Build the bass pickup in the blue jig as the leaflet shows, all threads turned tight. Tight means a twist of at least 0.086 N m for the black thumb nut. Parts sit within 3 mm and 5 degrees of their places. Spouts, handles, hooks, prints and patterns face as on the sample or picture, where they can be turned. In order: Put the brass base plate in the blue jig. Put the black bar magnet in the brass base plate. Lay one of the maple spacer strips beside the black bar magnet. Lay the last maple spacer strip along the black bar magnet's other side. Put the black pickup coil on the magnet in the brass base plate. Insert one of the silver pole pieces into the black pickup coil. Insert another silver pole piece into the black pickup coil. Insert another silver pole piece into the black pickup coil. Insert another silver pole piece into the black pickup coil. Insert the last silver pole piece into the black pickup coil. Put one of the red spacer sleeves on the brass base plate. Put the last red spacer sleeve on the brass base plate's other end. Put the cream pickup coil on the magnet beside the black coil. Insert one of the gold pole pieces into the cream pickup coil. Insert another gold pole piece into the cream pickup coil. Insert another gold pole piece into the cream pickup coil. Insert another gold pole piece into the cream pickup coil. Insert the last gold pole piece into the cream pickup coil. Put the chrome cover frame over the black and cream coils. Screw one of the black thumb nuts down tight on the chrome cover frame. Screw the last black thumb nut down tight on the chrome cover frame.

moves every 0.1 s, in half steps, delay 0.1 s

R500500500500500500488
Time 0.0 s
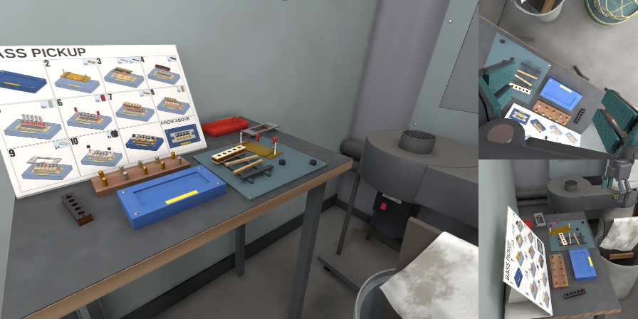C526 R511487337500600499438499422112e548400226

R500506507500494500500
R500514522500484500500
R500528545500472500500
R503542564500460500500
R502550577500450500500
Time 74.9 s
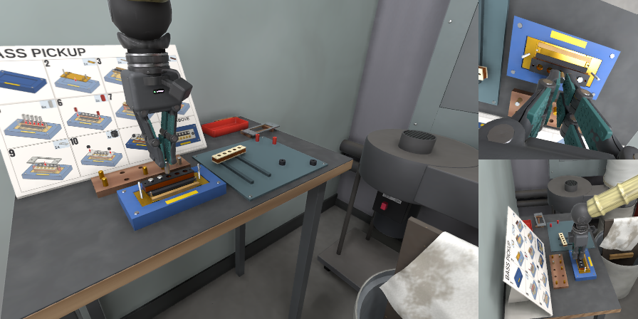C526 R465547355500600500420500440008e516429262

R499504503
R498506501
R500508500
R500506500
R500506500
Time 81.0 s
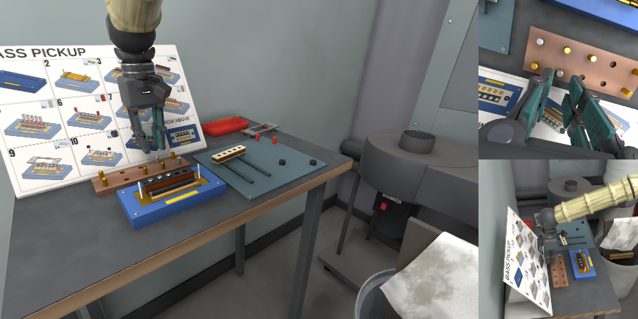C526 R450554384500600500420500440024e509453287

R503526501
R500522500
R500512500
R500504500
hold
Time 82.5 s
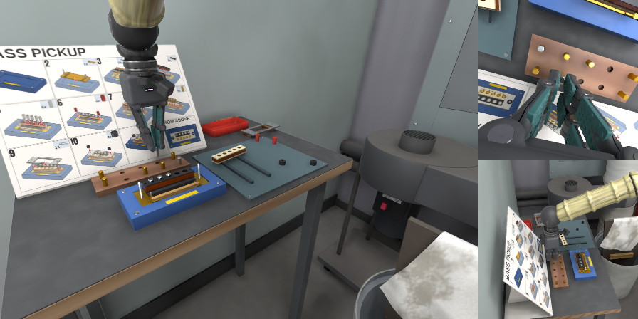C526 R453550381500600500420500440009e511450285

R552474422e519428429
R555494420e517436430
R553504423e518446439
R541512441e514466458
R524516463e505484478
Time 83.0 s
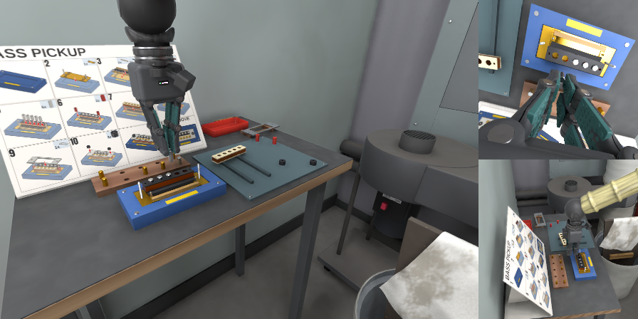C526 R466545361500600501420500440008e516431267

R509514485e500496493
Re499500498
hold
R500498500
hold
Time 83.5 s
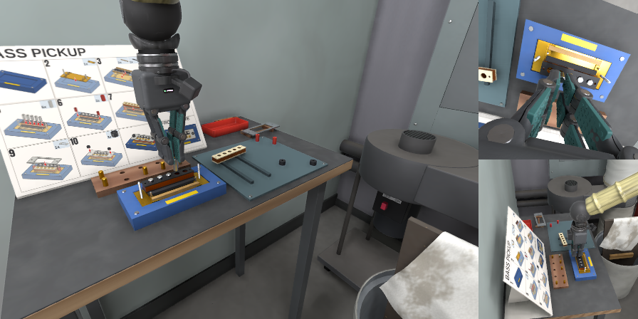C526 R468548357500600500420500440008e517429265

R501502502
R502504503
R501506502
R500506500
R500506500
R500508500
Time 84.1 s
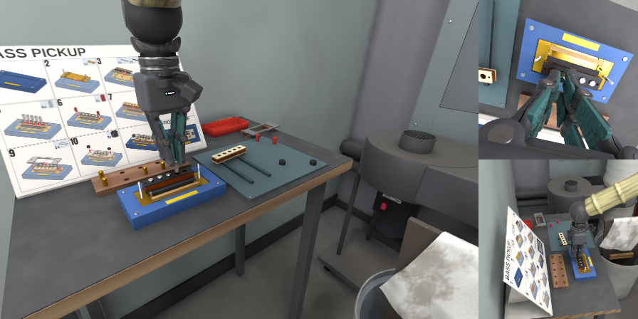C526 R469549358500600500420500440008e517429265

R499508498
R499508498
R500508500
R500510500
hold
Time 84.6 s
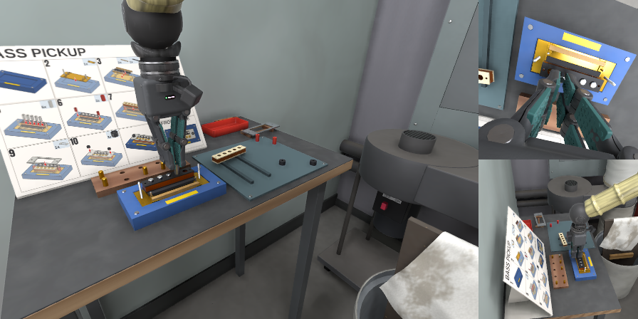C526 R468550358500600500420500440008e516430266

hold
hold
R500500500
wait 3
R500500500500500500510
R500500500500500500506
hold
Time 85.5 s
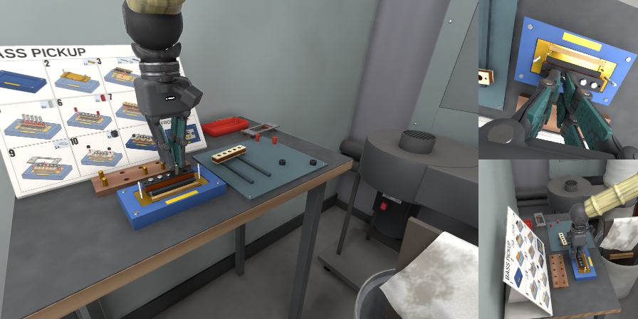C526 R468551358500600500420500440008e516430266

hold
R499496498501500502500
R501488497505500504500
R503482498508500505500
R501486497505500504500
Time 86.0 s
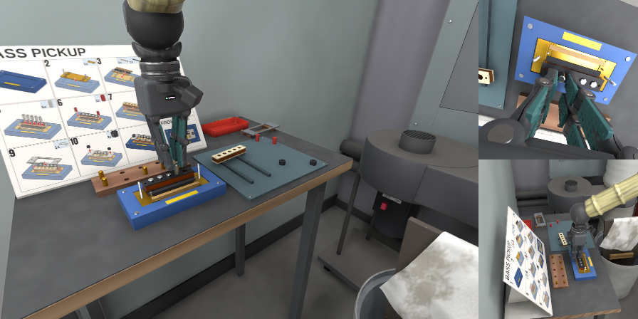C526 R468550358499600501420500440014e517429265

R499496498
hold
R500500500500500500486
hold
hold
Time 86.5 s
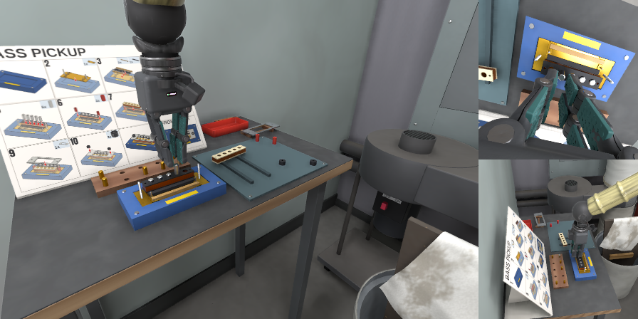C526 R469548358497600504420500440011e518428264

hold
hold
R500506500
R500514500
R500520500
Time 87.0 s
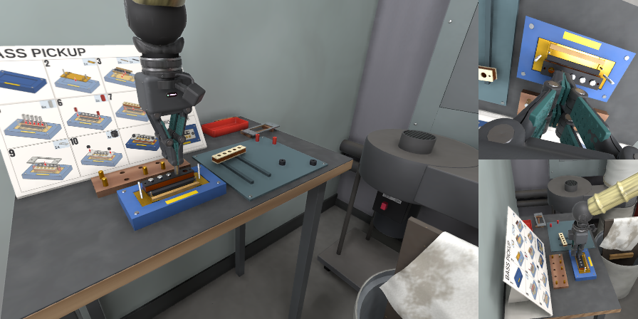C526 R469549358497600504420500440000e518428264

R499522498
R499524498
R500524500
R500522500
R500520500
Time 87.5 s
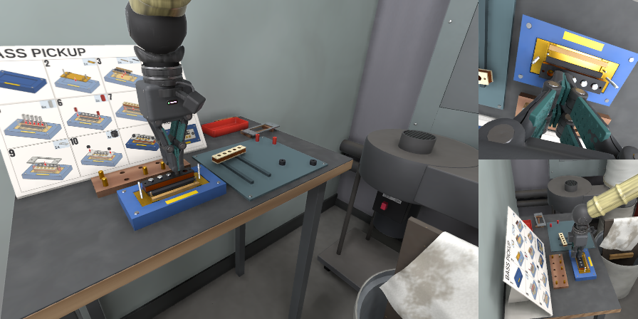C526 R469552358497600503420500440000e517429265

R500520500
R500520500
R500520500
hold
hold
R500504500
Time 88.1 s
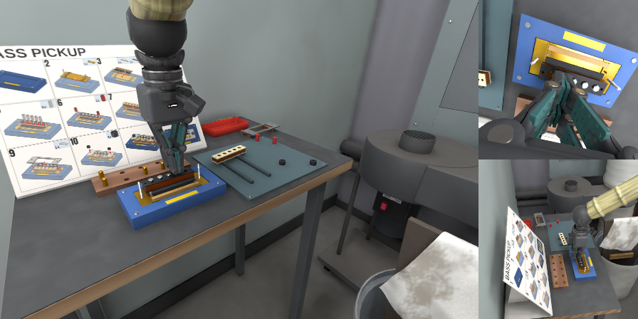C526 R469553358498600503420500440000e517430266

R500490504500506500500
R498476527498526501500
R495468551498550501524
R491482572497566499500e463548524
R488498579496574500500e459562536
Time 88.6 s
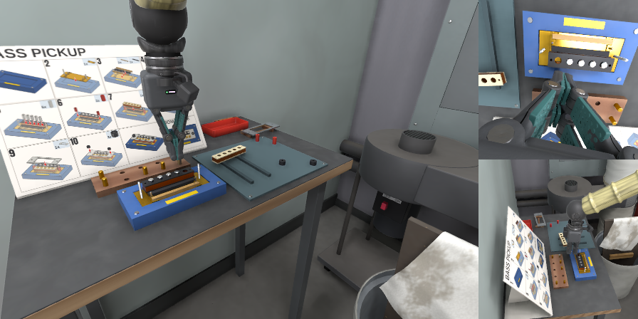C526 R468548366498600503407499464004e515432267

R489508576496574500500
R493512566497566499500
R496520545500542500500
R498524523500520500500
R499516506500508500500
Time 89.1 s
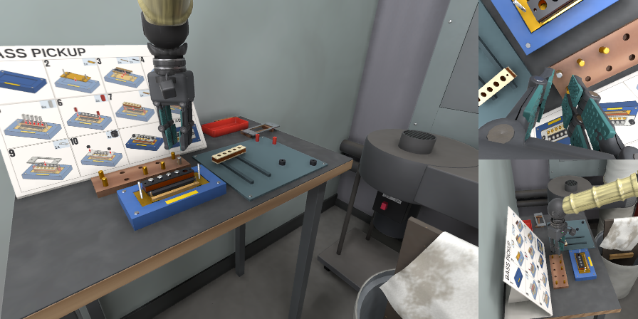C526 R466552383500600500402500518024e507447277

R500504500
hold
hold
R499500498500500500490
hold
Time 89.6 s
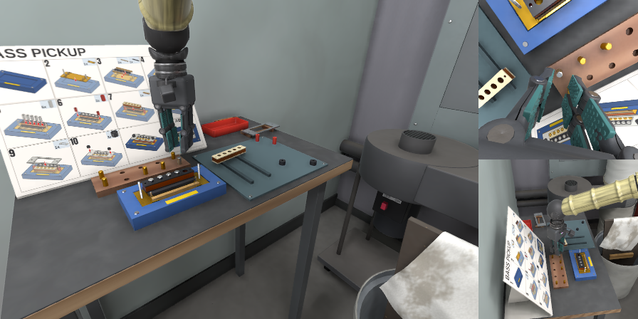C526 R466553383500600500402500520024e507449279

hold
hold
R502500499
R504510500
R506520501
R504524502
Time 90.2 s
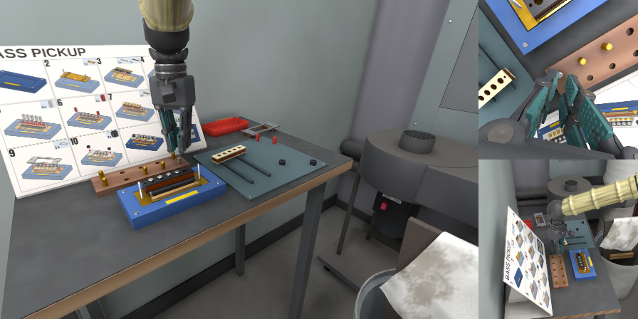C526 R467554383500600500402500520014e507449279

R501522502
R500512500
R501504497
hold
R500500500502500499486
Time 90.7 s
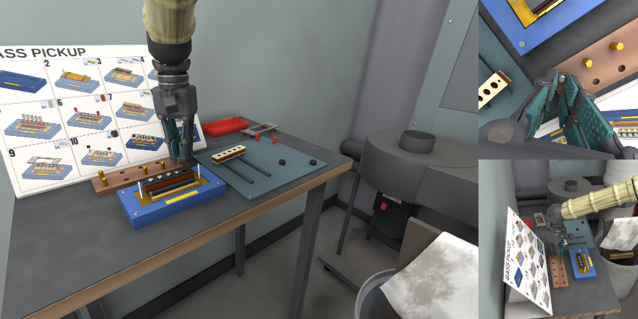C526 R467559383500600500402500520014e506451280

hold
R500500500500500500500
hold
R499490498
R499478498
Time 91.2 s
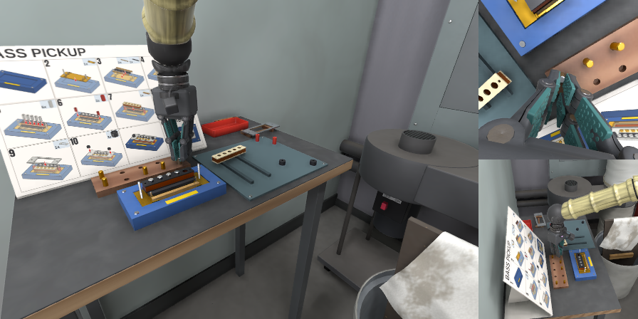C526 R467559384500600500402500520008e506451280

R502458492e504482483
R507442481e507468470
R516442461e509456454
R522458438
R526480426
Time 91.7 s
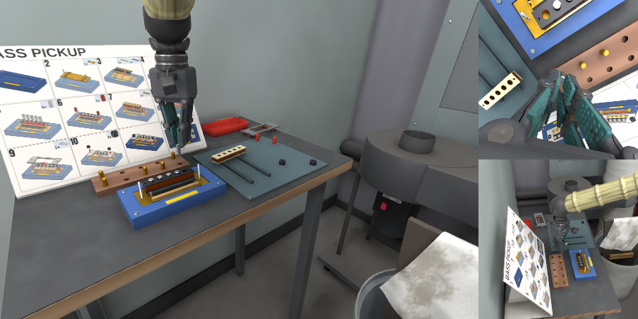C526 R469548379500600500402500520008e507444273

R528496425
R522506438e520460464
R515512460e523470488
R506514480e512486497
hold
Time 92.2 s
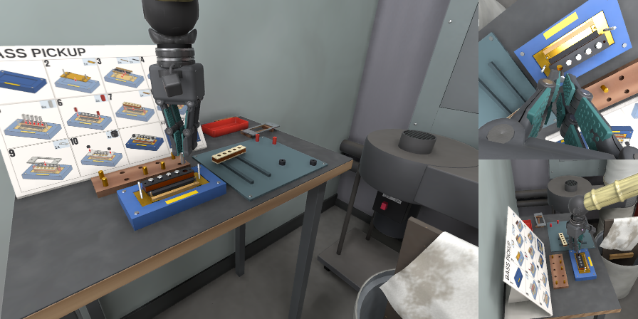C526 R475546362500600501402500520008e511432261

hold
hold
hold
hold
hold
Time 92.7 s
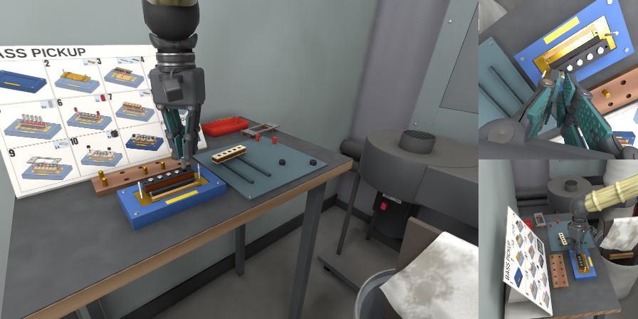C526 R475548361500600500402500520008e512432261

R503500501
R504504502
R502506503
R500508500
R499508498
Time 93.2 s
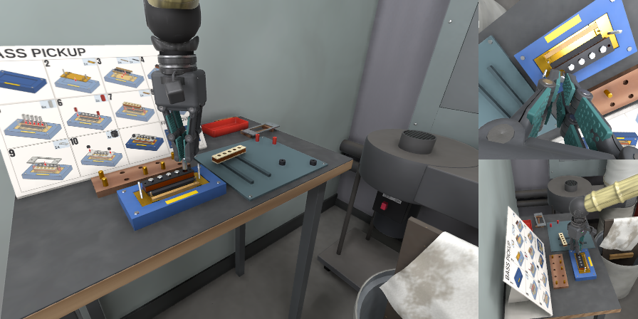C526 R475549362500600500402500520008e512432261

R500508500
R500508500
R500510500
R500512500
R500512500
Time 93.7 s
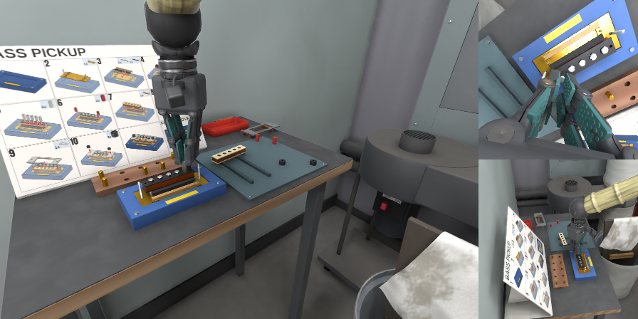C526 R475550362500600500402500520008e511433262

hold
hold
hold
R500500500
hold
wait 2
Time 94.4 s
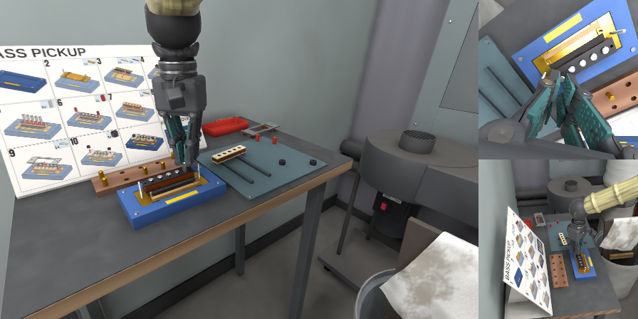C526 R475551362500600500402500520008e511433262

R500500500500500500510
R500500500500500500506
hold
hold
R499496498502500499500
R501488497506500498500
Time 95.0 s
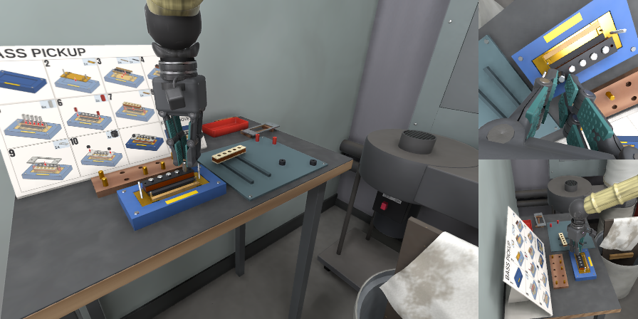C526 R475551362500600500402500520014e511433262

R501482497509500499500e509484485
R501486497e519482500
Re514488507
hold
R498500501
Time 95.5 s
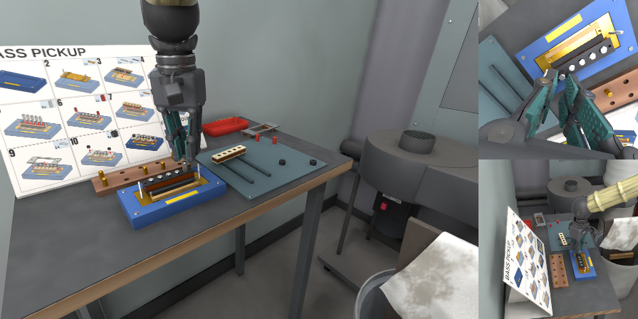C526 R475548361501600504402500520014e513430261

R499498498500500500486
R500498500
hold
hold
hold
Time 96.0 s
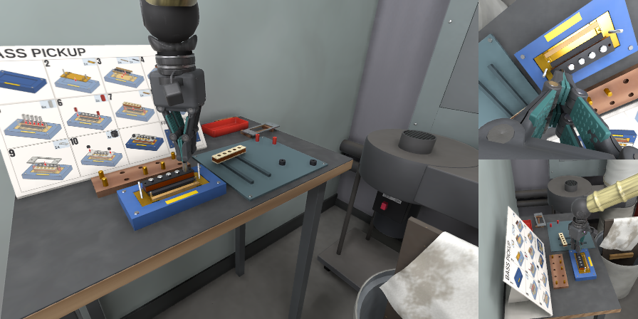C526 R475548361501600504402500520000e514430261

R500506500
R500516500
R500522500
R502522499
R500526500
R500526500
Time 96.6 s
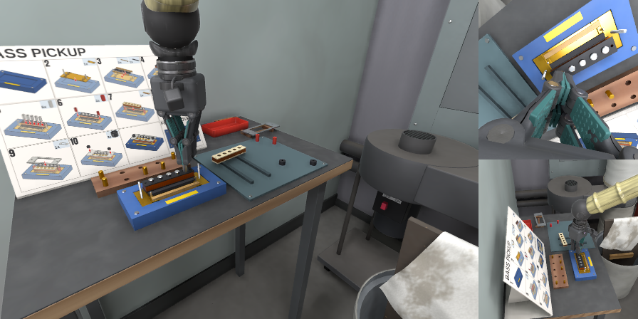C526 R475550361500600504402500520000e513431262

R500524500
R500522500
R500522500
R500522500502500499500
R500520500
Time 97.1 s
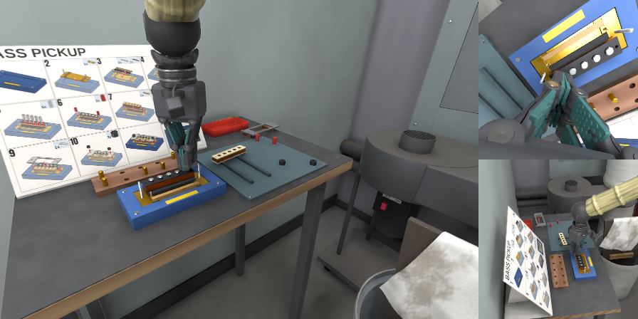C526 R475553361500600504402500520000e513432263

hold
hold
R500502500
R503484505502502499500
R519466526502506499500
R535458551500512500500
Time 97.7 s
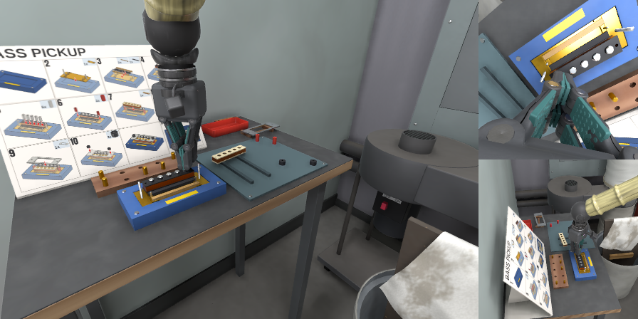C526 R475552362501600504402500520000e513432263

R549472573498516501500
R555492583497516502530
R557500585498518501500
R555498583498518501500
R553498583498518501500e518526562
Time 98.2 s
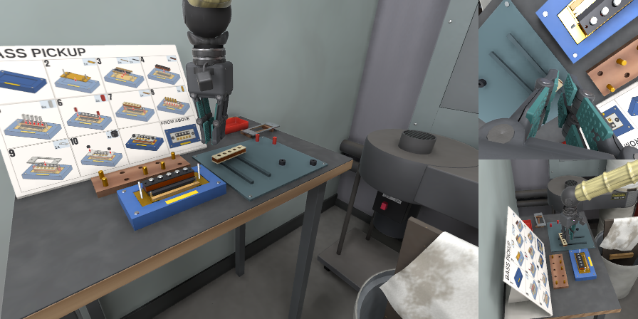C526 R489546381501600503406500534024e520433276

R555498586500518500500e517530560
R555500586500518500500e524530563
R557500585501518502500e528532565
R557502585501518502500
R553504583498518501500
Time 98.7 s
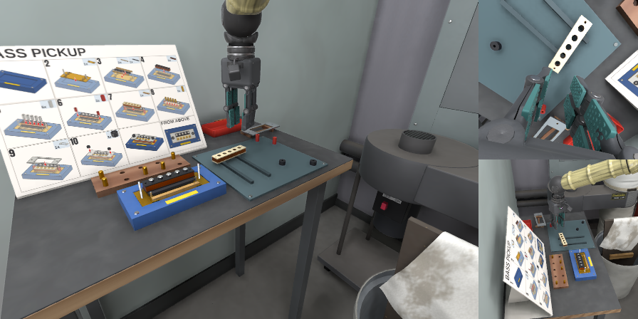C526 R504546405500600501413500550030e526441294

R551516579498516501500
R547528570500516500500
R531536544
R512534519503504501500
R502520503
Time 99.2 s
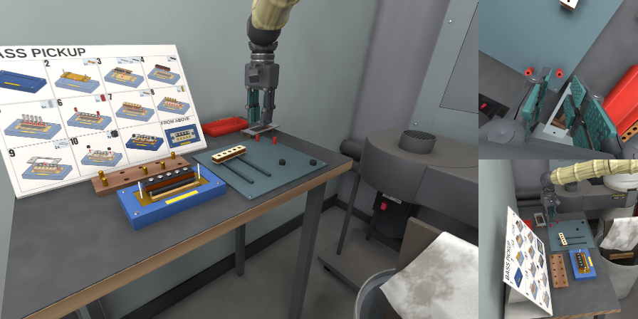C526 R518552424500600499421500562030e534453311

hold
R499500498500500500500
hold
R499500498500500500494
R504508500
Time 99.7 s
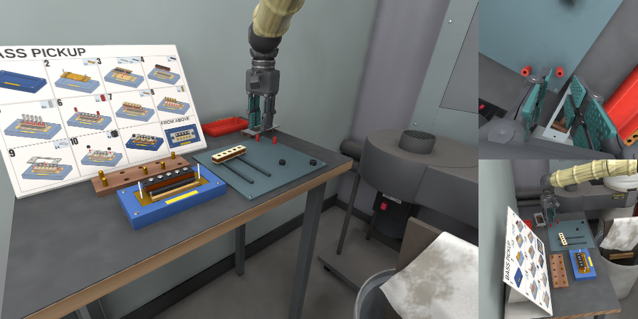C526 R518555425500600500422500562030e534454312

R507518500
R504524500
R502522499
R499514498
R499504498
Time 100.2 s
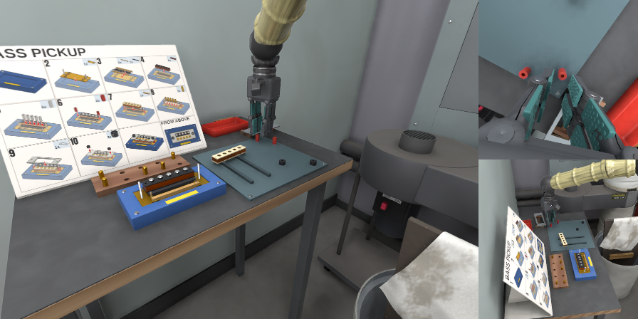C526 R519560425500600500422500562024e534456313

hold
R500498500500500500484
hold
hold
hold
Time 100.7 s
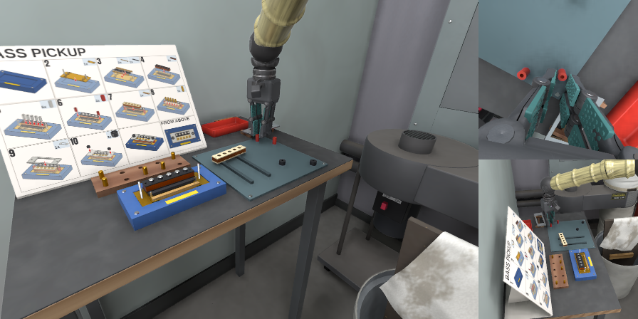C526 R519561425500600500422500562011e534457314

R501496497
R501482497500500500497
R497462495500500500497
R491438482500502500497e492470472
R484426468500504500500
